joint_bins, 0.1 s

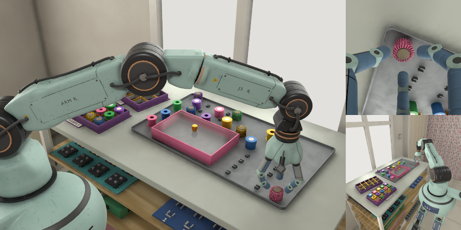R joints 139 68 48 6 71 -133, -542 -455 62, 1 -1 -100, 99 -15 1, 44, tips 0 -30 146, 26 15 147, -26 15 147. Torso joints 266. Base. Camera -846 297 737, 57 -64 -52, -75 -66 -2

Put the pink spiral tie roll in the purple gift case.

128 129 129 128 126 128 79 128 128 128 128 128 128 128 128 128 128 128 128 128
